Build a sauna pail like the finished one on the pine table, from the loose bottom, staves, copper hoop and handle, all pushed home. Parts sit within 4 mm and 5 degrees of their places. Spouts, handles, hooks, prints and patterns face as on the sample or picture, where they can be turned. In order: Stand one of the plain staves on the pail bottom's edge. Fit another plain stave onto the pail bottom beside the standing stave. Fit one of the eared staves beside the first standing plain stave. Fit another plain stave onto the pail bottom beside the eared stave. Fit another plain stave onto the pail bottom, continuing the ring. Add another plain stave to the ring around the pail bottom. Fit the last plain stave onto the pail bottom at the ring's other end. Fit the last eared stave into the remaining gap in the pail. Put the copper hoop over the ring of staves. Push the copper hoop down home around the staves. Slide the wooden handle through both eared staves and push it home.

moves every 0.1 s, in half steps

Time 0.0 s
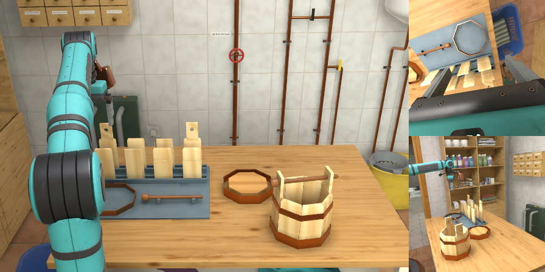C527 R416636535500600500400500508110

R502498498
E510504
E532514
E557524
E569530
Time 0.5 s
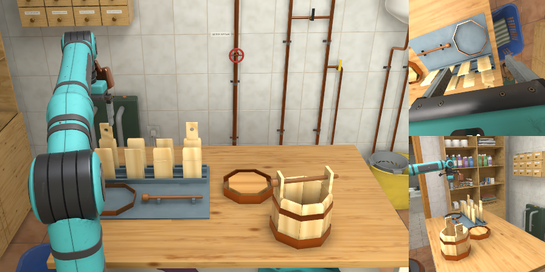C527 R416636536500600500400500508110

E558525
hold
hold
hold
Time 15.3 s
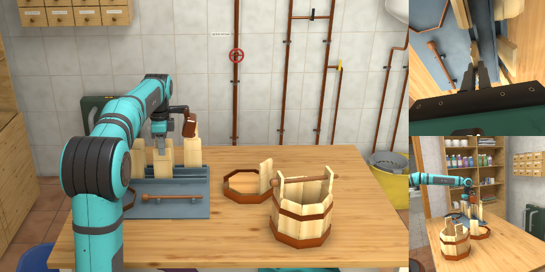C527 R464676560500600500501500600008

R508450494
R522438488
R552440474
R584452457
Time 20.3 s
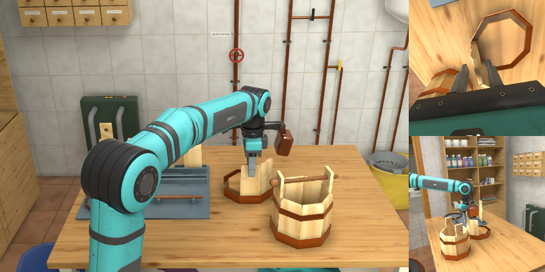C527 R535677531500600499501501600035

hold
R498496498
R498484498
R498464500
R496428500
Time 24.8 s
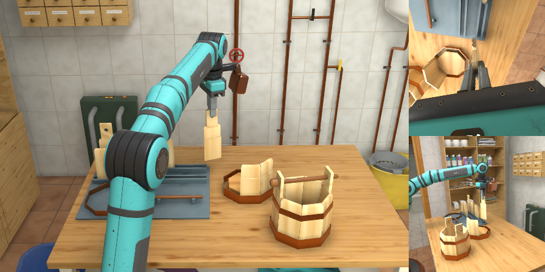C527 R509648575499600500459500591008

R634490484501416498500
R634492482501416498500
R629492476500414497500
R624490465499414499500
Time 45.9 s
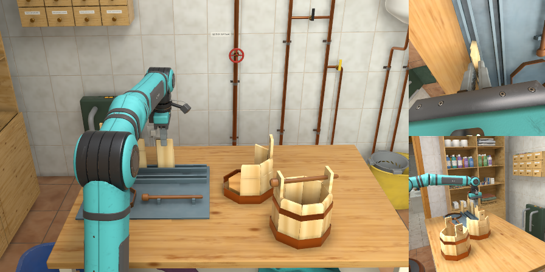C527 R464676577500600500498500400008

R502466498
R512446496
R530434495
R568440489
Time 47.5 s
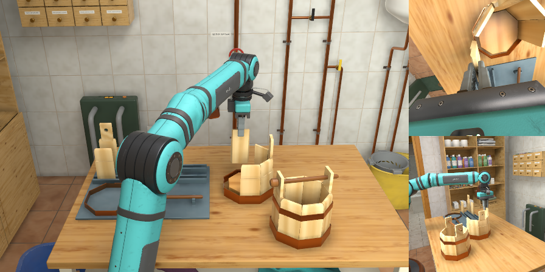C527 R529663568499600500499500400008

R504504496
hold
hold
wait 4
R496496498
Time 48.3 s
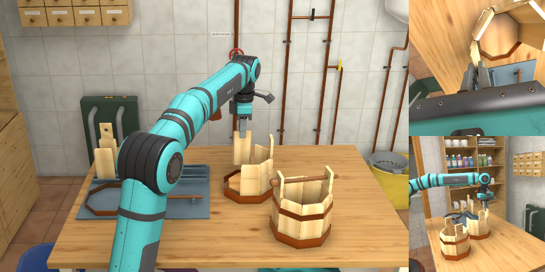C527 R531665567499600500499500400008

hold
hold
hold
R508502494
R518506490502498498500
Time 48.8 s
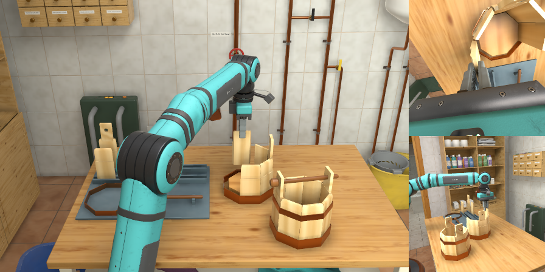C527 R531665567500600500499500400008

R522510488
R518510490
R508512494
R502518496
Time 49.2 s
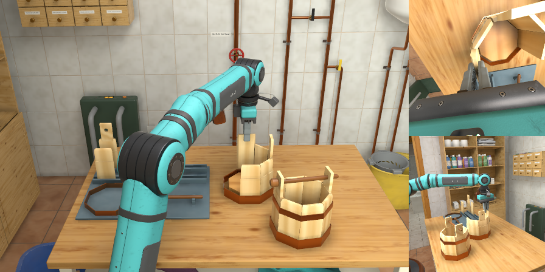C527 R534667566500600500500500400008

R498528496
R498536498
R498542498
R498546498
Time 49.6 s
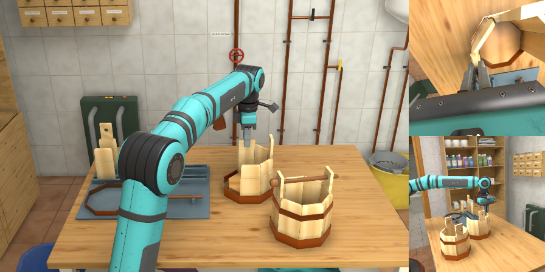C527 R535672565500600501500501400008

R498548498
R498544500
R498530500
R498526500
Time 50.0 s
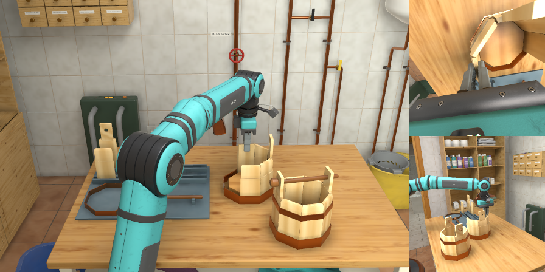C527 R535676565501600501500501400008

R498516498500500500500
R498502496504500500500
R498490494506500500500
R498482492506500500500
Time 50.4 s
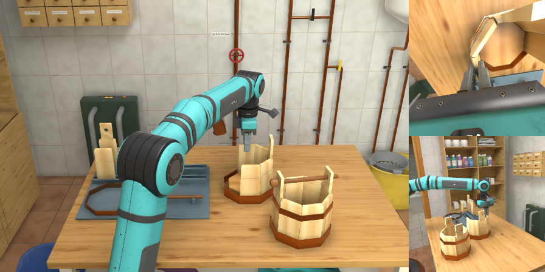C527 R535676565500600502500502400008

R498480494
hold
R498488496
R498492498
hold
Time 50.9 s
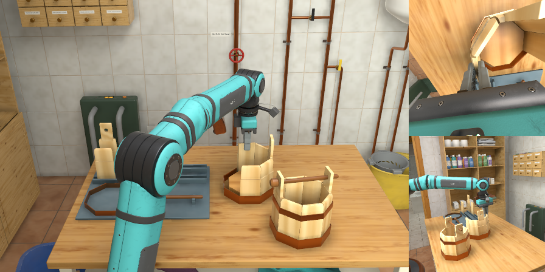C527 R535674565500600504500504400008

R498494498
R498500500
R498508502498500500500
R498512504496500500500
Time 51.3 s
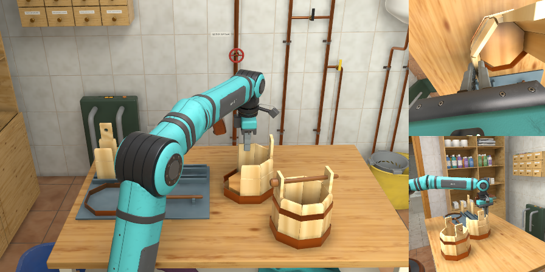C527 R535676565500600503500503400008

R498514504496500500527
hold
R498506500498500500500
hold
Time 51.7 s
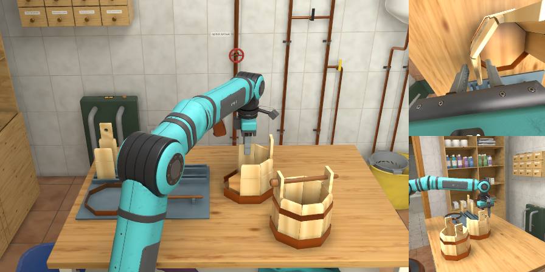C527 R535677565500600502500502400035

R498494500
R498482498
R498462498
R496428498
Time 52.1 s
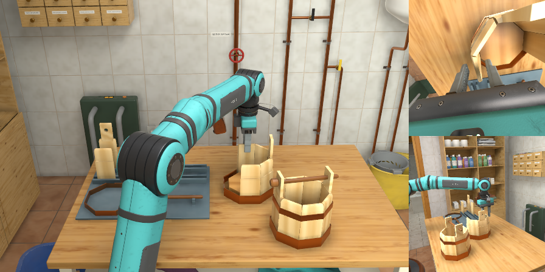C527 R535674565500600501500501400035

R490400498
R470390498
R442400496
R400428494
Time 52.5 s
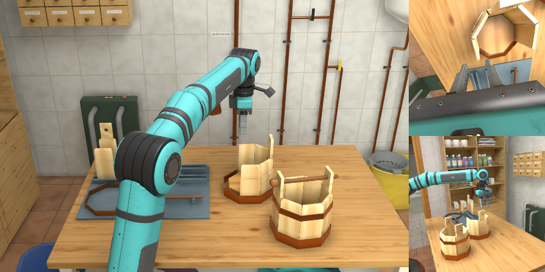C527 R529657565500600501500501400035

R368458494
R348486492
R342502492500502500500
R342510492
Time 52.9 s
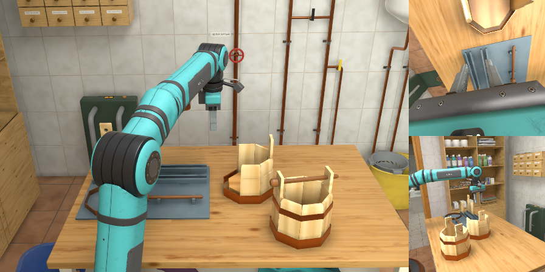C527 R503654564501600501500501400035

R340514490
R340514491500500502500
R340514491498500502500
R340514491
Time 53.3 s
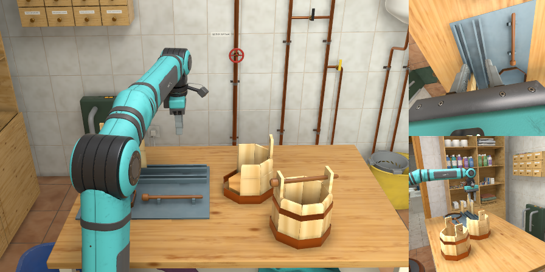C527 R476657563501600501499501400035

R340516491
R342516491
R342514491
R342514493500502502500
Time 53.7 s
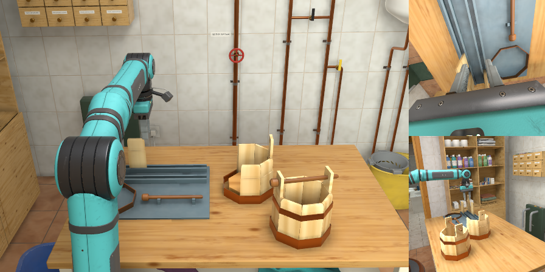C527 R448660562501600500499500400035

R342514493
R352514492
R366514492
R394512494
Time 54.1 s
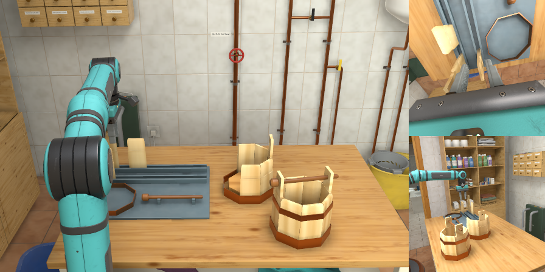C527 R423663561501600500498500400035

R420514495
R456516497
R480518498
R496514498
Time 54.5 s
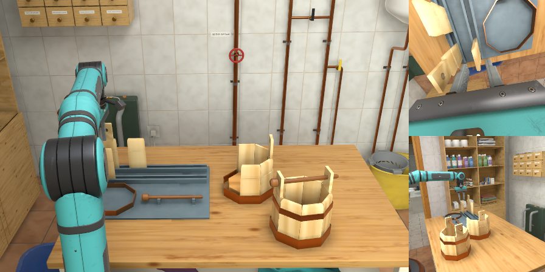C527 R415666560500600500498500400035

hold
R502500498
hold
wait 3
R504498498
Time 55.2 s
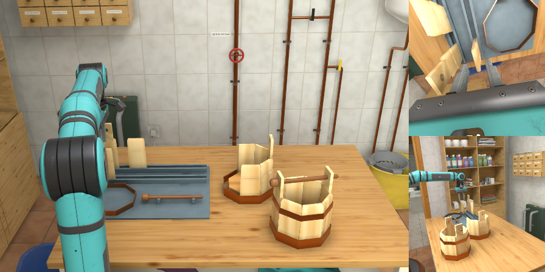C527 R415667560500600500498500400035

hold
hold
hold
R502506498
R504518498
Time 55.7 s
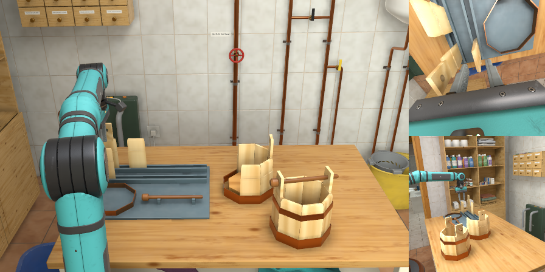C527 R415667560500600500498500400035

R504534500
R502542500
R500540500
R500530498498500500500
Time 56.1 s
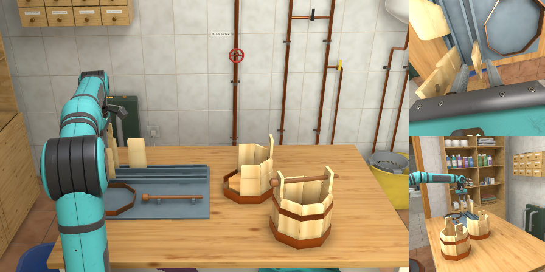C527 R415674561500600500498500400035

hold
R502504498500500500465
hold
hold
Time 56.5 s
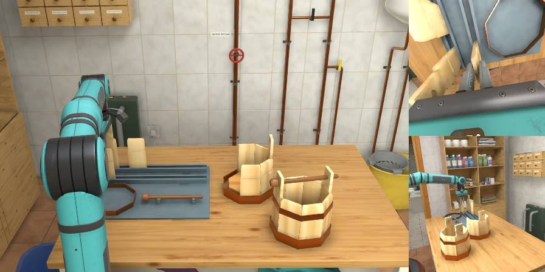C527 R415676561500600500498500400008

hold
R502496498
R502482496
R502466496
R508450498500504502500
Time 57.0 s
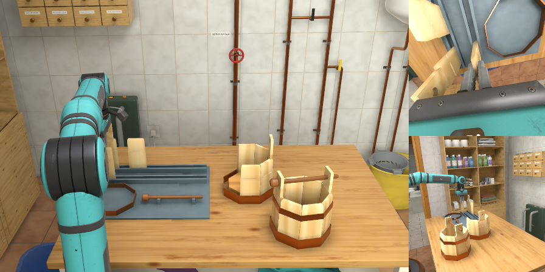C527 R415674560500600500498500400008

R518442498500510500500
R544440499500526500500
R568438497500544500500
R598432497500562500500
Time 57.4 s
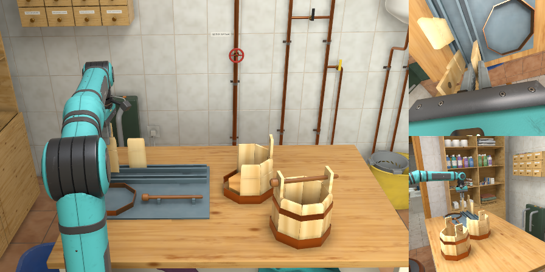C527 R421664561500600500485500401008

R615426495500574500500
R627422495500582500500
R631422495500584500500
R631422495501584497500
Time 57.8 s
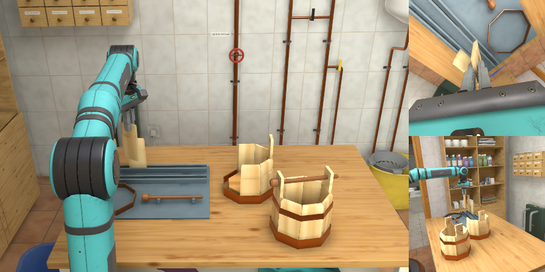C527 R442651560499600500442499419008

R630424496500584497500
R629436495500584497500
R629454495500584500500
R630480497500584500500
